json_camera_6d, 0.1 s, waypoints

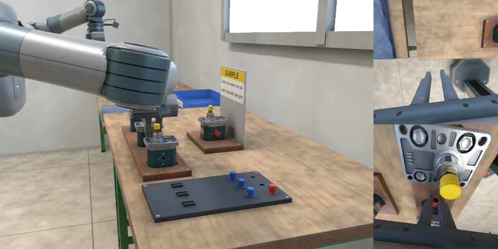R -106 51 1102, -11 72 69, -97 6 -22, 14. L -382 -233 1563, 1 97 25, 38 23 -90, 25. Base. Camera 368, -1 -97 -25
{"right": {"position": [-0.106, 0.051, 1.102], "rotation": [0.199, 0.693, -0.693, -0.974, 0.062, -0.218], "gripper": 0.014}, "left": {"position": [-0.382, -0.233, 1.563], "rotation": [0.925, -0.106, 0.365, 0.380, 0.227, -0.896], "gripper": 0.025}, "base": [0.000, 0.000, 0.000]}

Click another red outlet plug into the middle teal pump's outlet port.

{"right": {"position": [-0.109, 0.049, 1.110], "rotation": [0.191, 0.692, -0.696, -0.976, 0.059, -0.210], "gripper": 0.000}, "left": {"position": [-0.382, -0.234, 1.562], "rotation": [0.925, -0.106, 0.365, 0.380, 0.227, -0.896], "gripper": 0.025}, "base": [0.000, 0.000, 0.001]}
